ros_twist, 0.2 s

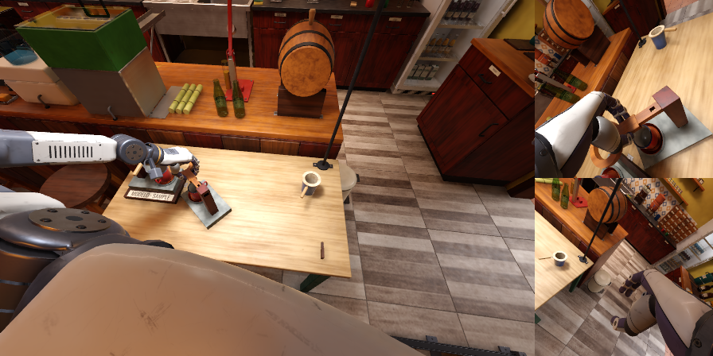R 530 -340 1309, 0 0 -100, 91 43 0, 46, tips 15 16 124, 24 77 125, 7 77 125, -10 40 66, -22 40 59. L 395 456 982, 1 1 -100, -91 41 0, 22, tips 14 -27 124, 23 -65 125, 6 -65 125, -10 -43 56, -22 -42 51. Base. Camera 117 29 1559, 53 23 -82, 40 -92 0

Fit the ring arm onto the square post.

right_twist: {linear: {x: 0.000, y: 0.000, z: 0.000}, angular: {x: 0.00, y: 0.00, z: 0.00}}
right_gripper: {position: 0.046}
right_thumb: {thumb_x: 0.000, thumb_y: 0.000, thumb_z: 0.000}
right_index: {index_x: 0.000, index_y: 0.000, index_z: 0.000}
right_middle: {middle_x: 0.000, middle_y: 0.000, middle_z: 0.000}
right_ring: {ring_x: 0.000, ring_y: 0.000, ring_z: 0.000}
right_little: {little_x: 0.000, little_y: 0.000, little_z: 0.000}
left_twist: {linear: {x: 0.000, y: 0.000, z: 0.000}, angular: {x: 0.00, y: 0.00, z: 0.00}}
left_gripper: {position: 0.008}
left_thumb: {thumb_x: 0.000, thumb_y: 0.000, thumb_z: 0.000}
left_index: {index_x: 0.000, index_y: 0.000, index_z: 0.000}
left_middle: {middle_x: 0.000, middle_y: 0.000, middle_z: 0.000}
left_ring: {ring_x: 0.000, ring_y: 0.000, ring_z: 0.000}
left_little: {little_x: 0.000, little_y: 0.000, little_z: 0.000}
cmd_vel: {linear: {x: 0.000, y: 0.000}, angular: {z: 0.00}}
